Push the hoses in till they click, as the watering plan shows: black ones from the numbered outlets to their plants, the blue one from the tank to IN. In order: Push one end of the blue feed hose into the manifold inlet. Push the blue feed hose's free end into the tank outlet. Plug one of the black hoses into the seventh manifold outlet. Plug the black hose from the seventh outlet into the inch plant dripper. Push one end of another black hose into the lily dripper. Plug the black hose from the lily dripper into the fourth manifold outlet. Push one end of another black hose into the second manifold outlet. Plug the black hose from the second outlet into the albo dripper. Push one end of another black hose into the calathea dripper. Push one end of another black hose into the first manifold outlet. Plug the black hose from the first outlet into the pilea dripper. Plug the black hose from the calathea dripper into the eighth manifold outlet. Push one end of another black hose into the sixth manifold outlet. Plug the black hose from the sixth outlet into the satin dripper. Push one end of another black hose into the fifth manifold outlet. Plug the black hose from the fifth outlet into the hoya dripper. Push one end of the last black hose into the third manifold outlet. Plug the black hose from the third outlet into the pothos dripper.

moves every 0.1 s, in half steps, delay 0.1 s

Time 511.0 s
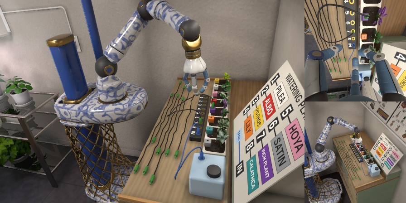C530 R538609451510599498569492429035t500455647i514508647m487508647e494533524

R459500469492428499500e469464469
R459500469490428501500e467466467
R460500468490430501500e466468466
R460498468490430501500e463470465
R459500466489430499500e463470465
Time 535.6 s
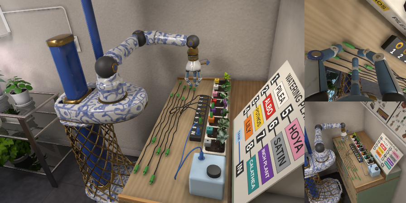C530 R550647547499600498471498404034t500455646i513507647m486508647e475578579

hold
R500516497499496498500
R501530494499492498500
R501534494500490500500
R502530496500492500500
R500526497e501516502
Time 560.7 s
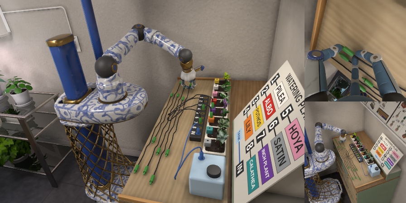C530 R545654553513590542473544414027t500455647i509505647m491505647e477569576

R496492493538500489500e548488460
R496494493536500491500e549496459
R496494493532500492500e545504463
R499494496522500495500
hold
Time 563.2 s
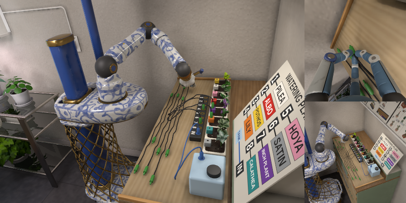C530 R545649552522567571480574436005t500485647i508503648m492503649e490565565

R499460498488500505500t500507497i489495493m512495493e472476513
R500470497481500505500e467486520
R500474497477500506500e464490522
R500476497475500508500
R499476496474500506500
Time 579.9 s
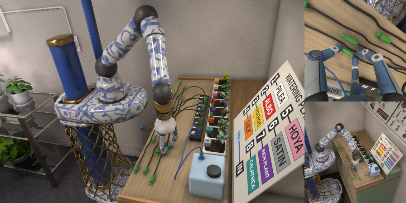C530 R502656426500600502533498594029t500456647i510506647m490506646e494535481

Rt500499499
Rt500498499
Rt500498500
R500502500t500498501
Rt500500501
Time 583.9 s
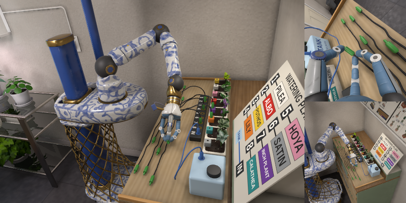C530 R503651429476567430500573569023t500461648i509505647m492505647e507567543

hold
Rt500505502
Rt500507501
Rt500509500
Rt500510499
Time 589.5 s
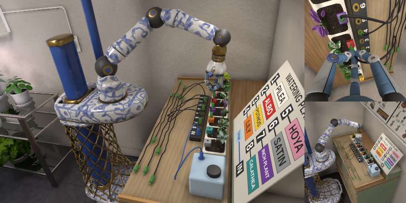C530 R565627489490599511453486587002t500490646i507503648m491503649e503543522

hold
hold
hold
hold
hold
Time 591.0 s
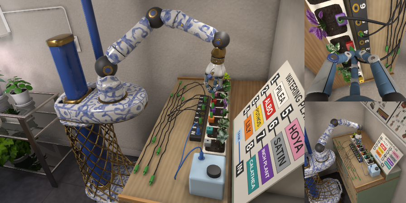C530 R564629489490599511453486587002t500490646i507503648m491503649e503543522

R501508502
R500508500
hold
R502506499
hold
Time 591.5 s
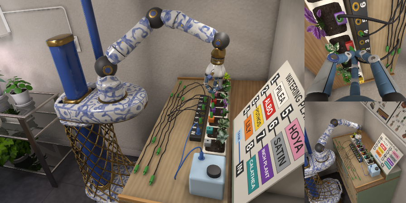C530 R564630490490599511453486587002t500491646i507503648m491503648e503543523

hold
R500498500
R500492500
R502484499
R499480498
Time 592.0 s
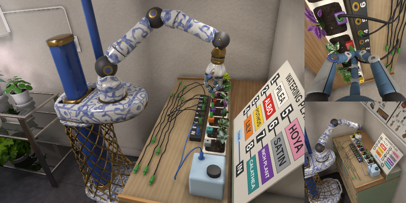C530 R564629490490599511453486587002t500490646i507503648m491503649e503543522

R499486498
hold
hold
hold
hold
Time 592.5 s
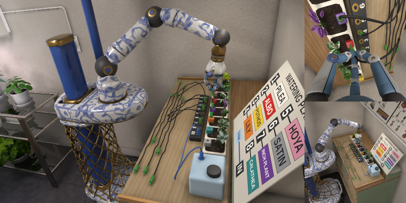C530 R564627489490599511453486587002t500490646i507503648m491503649e502542522

hold
hold
hold
hold
R497506497
R498512494
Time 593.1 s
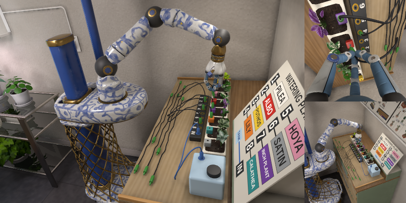C530 R564627489490599511453486587002t500490646i507503648m491503649e502542522

R499512496
R501510502
R501510504
R501508504
R500508503
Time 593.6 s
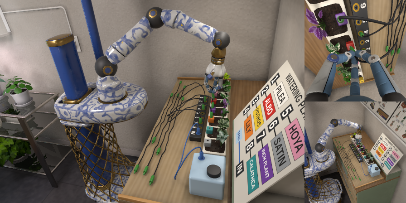C530 R564630489490599511453486587002t500490646i507503648m491503649e503543522

R501510502
Re504508507
hold
hold
hold
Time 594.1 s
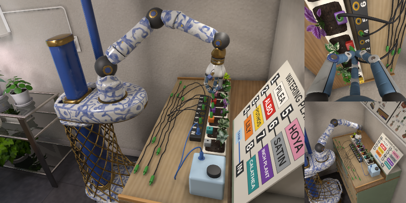C530 R564630490490599511453486587002t500491646i507504648m491504648e503544523

hold
R502506496493500495500
R504508492488500489500
R505508493484500487500
R506510492484500487500
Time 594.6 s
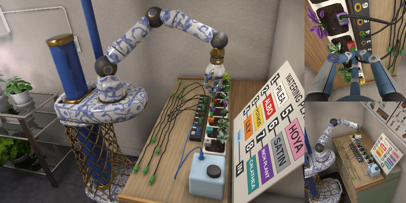C530 R565630489494600507453491588001t500491646i507504648m491504648e502542525

R505514493
R500516497
R500520497
R500524500
R500524500
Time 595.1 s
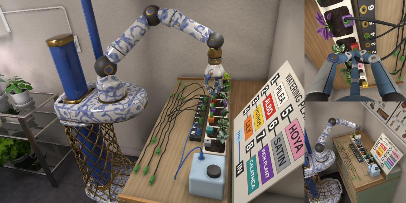C530 R566632488500600500452500588002t500491646i507504648m491504648e500541528

R500520500
hold
hold
R500510500
R500502500
R500496500
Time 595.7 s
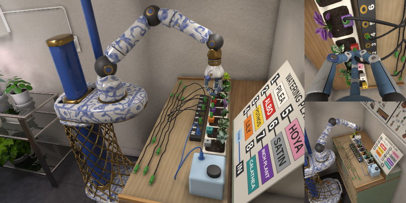C530 R565633488500600500452500588002t500491646i507503648m491504648e500541528

R500492500
R500492500
hold
Rm513494493
Rt500506497i487494493m514493492
hold
R500498500t500503498i492497495m509496494
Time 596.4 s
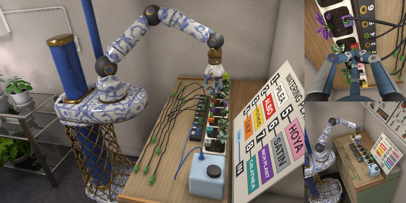C530 R566632488500600500452500588002t500490646i507503648m491503649e500541527

R500500500t500497500i501502498m500501497
Rt500493501i507505499m494505498
Rt500492501i508506499m493506499
Ri508506500m493505500
Ri504503500
Rm499501500
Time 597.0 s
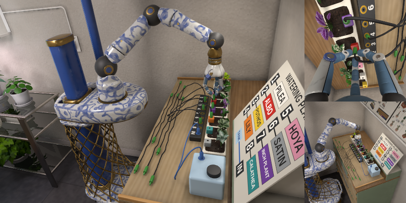C530 R566632488500600500452500588017t500483647i514508647m486508647e500541527

hold
R500502500
hold
hold
hold
R499474498t500495500i504502500m496502500e494496505
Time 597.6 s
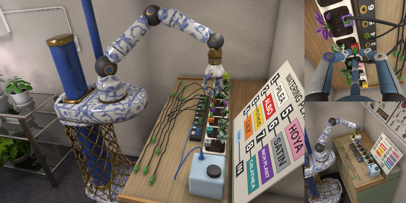C530 R566632488500600500452500588019t500482647i515509647m485509647e500541527

R502448496t500489500i509505500m491505500
R507428486t500487500i512506500m488506500
R514422476i509505500
R512426474
R510436484
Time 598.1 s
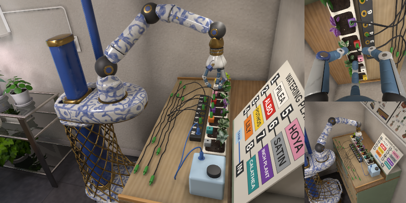C530 R567618485500600500452500588043t500470647i525514647m475514647e498538525

R504462492m499501500e501498494
hold
hold
R500500500
hold
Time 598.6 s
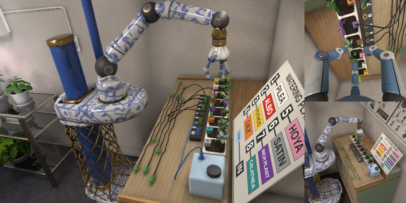C530 R568609483500600500452500588047t500469647i527516647m472516647e498537523

Rt500486500i494497502m506497502
hold
Rm506497501
Ri492495499m508495499
Rt500499500i491495498m509495498
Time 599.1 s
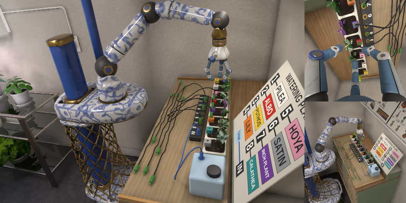C530 R568609482500600500452500588048t500456647i523513649m477513649e498537523

Rm508495498
Ri495497499m505497499
hold
hold
hold
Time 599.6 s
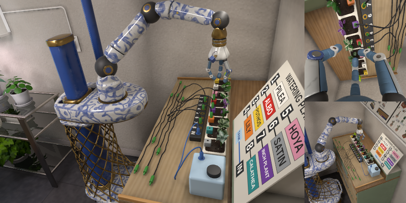C530 R568609482500600500452500588035t500455647i514508647m486508647e498537523

hold
R485500482500504500500
R466498463500510500500
R451498444500514500500
R441498432500516500500
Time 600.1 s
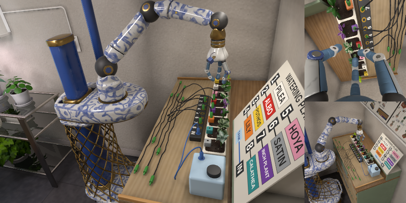C530 R565609479500600500455500589034t500455647i513508647m486508647e496535522

R428500420500520500500e481476480
R419498409500524500500e482478476
R414498403500524500500e483480467
R412500401500524500500e486484462
R411498400500526500500e489488459
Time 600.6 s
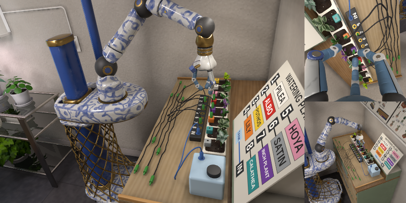C530 R546609457501600501473500596034t500455647i513508647m486508647e491528515

R411498402500526503500e494492455
R413498406500524503500e496496451
R413500406501524502500e488490439
R414500403500524500500e486492433
R411502400498524501500e484496430
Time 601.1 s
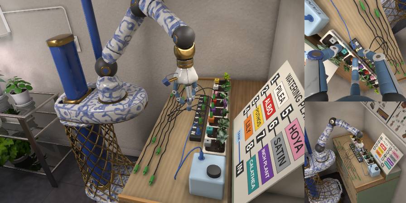C530 R523609431501600502496498600034t500455647i513508647m486508647e489526502

R416512406498524501500e487506428
R420526410500524500500e494514427
R428560420500520500500e494520424
R441588435498516501500e491524424
R450604446498514501500e487526422
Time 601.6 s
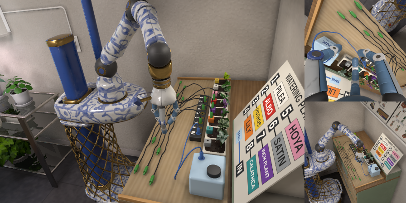C530 R501616406501600502517498599034t500455647i513508647m486508647e486528481

R456602453498512501500e485530426
R465590461497510500500e486530436
R472578469499508498500e486530446
R477562475499506498500e486524455
R483544480497504500500e490518469
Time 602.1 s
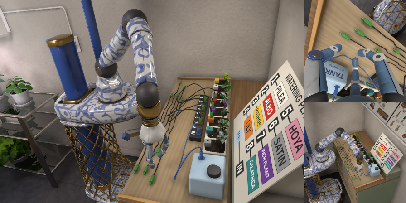C530 R490641394501600502528498596034t500455647i513508647m486508647e483536462

R491524489
hold
R500498500500500500500
hold
R500500500
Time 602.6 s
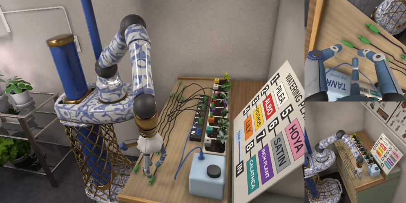C530 R487647391501600502530498595034t500455647i513508647m486508647e482539458

R500502500
R499516498500502500500
R497528497500506500500
R497534497
R499532498e490510482
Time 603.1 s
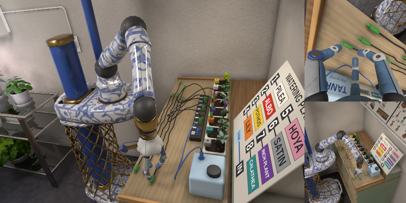C530 R487650391500600502532498595034t500455647i513508647m486508647e482541456

R499524498499502498500
R497518500
R500510500500500500500
Rt500501500
Rt500502499
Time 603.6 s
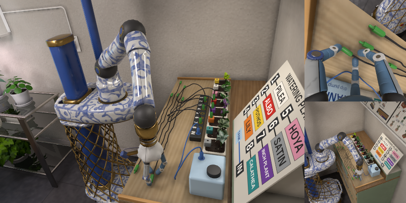C530 R487656390501600501533498594035t500454647i513508647m486508647e481543453

hold
Rt500503499
Rt500502500i499499500m502499500
Rt500501501i496498500m504498500
Rt500500502
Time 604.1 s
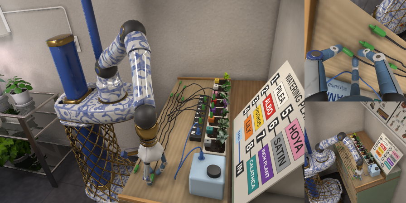C530 R487656390501600501533498594033t500457646i513508647m487508647e481543453

Rt500499502i496498500m504498500
Rt500498502
Rt500497501
Rt500496500
Rt500495498
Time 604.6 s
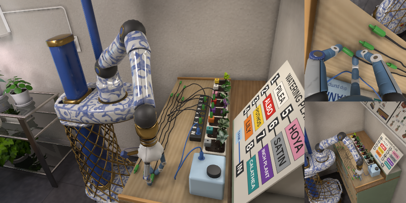C530 R487656390501600501533499594027t500456648i509505647m491505647e481543453

Rt500496497
Rt500496497
Rt500501498
Rt500503501
hold
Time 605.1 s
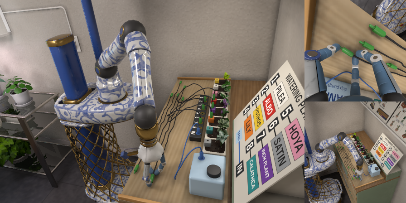C530 R487656390501600502533498594030t500451645i508505647m491505647e481543453

Rt500503502
R500498503494500502500t500503502
R501496504480500507500t500505502
R504492507468500511500t500505501
R504488507463500512500t500501500
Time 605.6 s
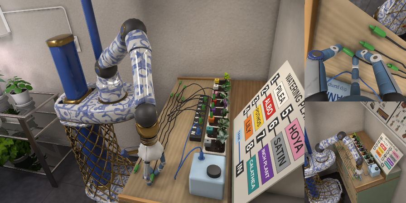C530 R487656390499600495533505594026t500456647i508505647m492505647e482541456

R504490507463500512500t500498499
R504490507462500514500t500496499
R504490507460498515500t500498499
R505490509462498514500
R504490507462500514500
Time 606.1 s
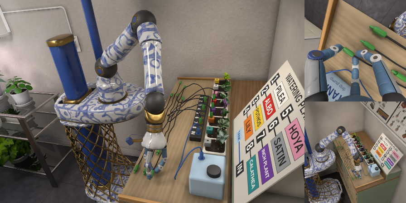C530 R487654391487592463530539587027t500455647i508505647m492505647e493539473

R505488506462500514500
R506488508462500514500
R506488508462500514500
R504490505468500511500
R501494502481500505500
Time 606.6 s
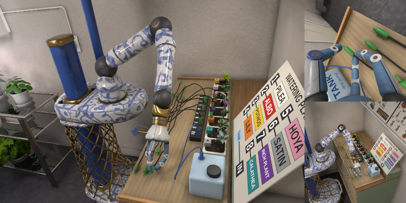C530 R488651393478573435524569569027t500455646i509505647m492505647e509552495

R500498500
hold
R500500500
hold
hold
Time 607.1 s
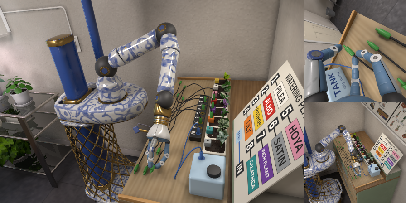C530 R488650393476567429522575563027t500455646i509505647m492505647e513558501

Rt500509501i498499500m502499500
Rt500504503
Rt500504503
Rt500504502
Rt500505502m501499499
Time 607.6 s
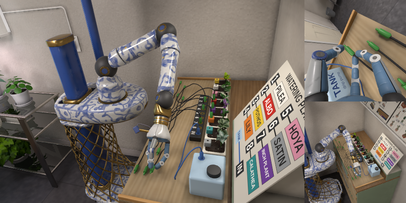C530 R488650393476567429522575563023t500460649i508505647m492505647e513558501

Rt500507501
Rt500508500
Rt500509499
Rt500510499
Rt500509499
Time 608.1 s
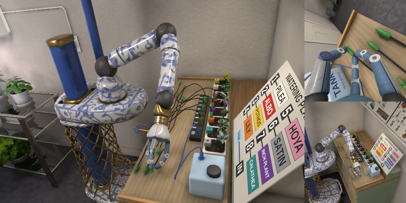C530 R488650393476567429522575563016t500470650i508504647m492504647e513558501

Rt500509499
Rt500509498
R500498500t500508497i497498499m503499499
R500490500i494497499m501500499
R500478500t500503498
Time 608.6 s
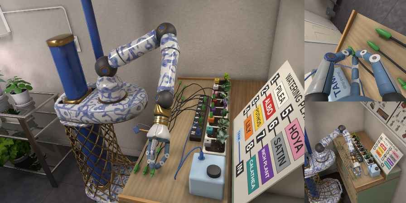C530 R488650393476567429522575563008t500483648i507504647m492505647e513558501

R498464501503500500500t500509496i491495494m509495494
R498456501507500499500t500508497i493495494m510495495
R501462502512500495500
R501472502518500493500
R500478503523500494500e457440468
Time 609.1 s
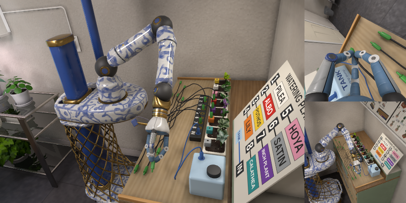C530 R488642393477570433523571566002t500488646i506503647m492504647e508548501

R498478504526500491500e455444465
R500480503526502491500e455450465
R500482503525502492500e458458465
R501484502520500493500e463468471
R501484502518500493500e470476476
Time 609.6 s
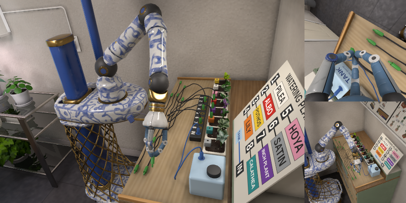C530 R488636395483585450528553580002t500488646i506503647m492504647e497535492

R501490502512500495500
R498496501
hold
hold
R508480504503498500500
